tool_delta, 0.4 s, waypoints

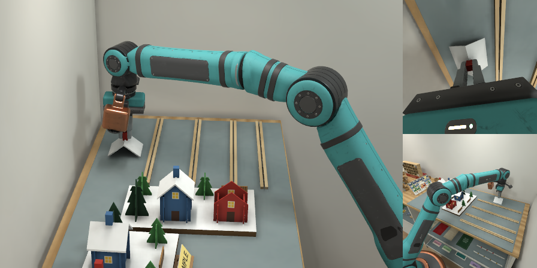R -201 828 1706, 0 100 0, 100 0 -2, 13. Base. Camera 893, 1 44 90, 100 -2 0

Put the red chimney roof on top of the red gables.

R498500464499500500494 B500500500
